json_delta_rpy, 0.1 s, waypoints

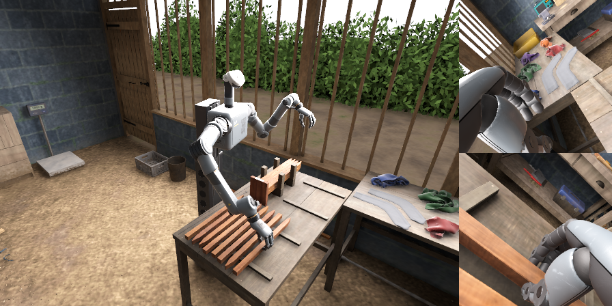R 507 -494 837, 0 -1 -100, 98 -22 0, 19, tips 17 31 123, 25 66 124, 6 66 123, -14 65 121. L 478 377 1169, 19 -4 -98, -96 18 -19, 32, tips 17 -23 123, 26 -71 125, 6 -71 124, -15 -72 121. Base. Camera 804 -1440 1815, -41 80 -44, 89 46 0

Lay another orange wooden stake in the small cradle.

{"right": {"position": {"x": -0.2, "y": 0.8, "z": 1.1}, "grip": 0.05, "thumb": {"thumb_x": 3.9, "thumb_y": 30.8, "thumb_z": -13.1}, "index": {"index_x": -2.0, "index_y": -20.6, "index_z": -7.8}, "middle": {"middle_x": 0.0, "middle_y": -9.0, "middle_z": -2.9}, "ring": {"ring_x": 0.9, "ring_y": -6.4, "ring_z": -2.0}}, "left": {"position": {"x": -0.2, "y": 0.4, "z": 0.0}, "grip": 0.34, "thumb": {"thumb_x": 0.1, "thumb_y": 0.3, "thumb_z": 0.1}, "index": {"index_x": -0.4, "index_y": -0.2, "index_z": 0.0}, "middle": {"middle_x": 0.0, "middle_y": -0.2, "middle_z": 0.1}, "ring": {"ring_x": -0.1, "ring_y": 0.3, "ring_z": 0.0}}}
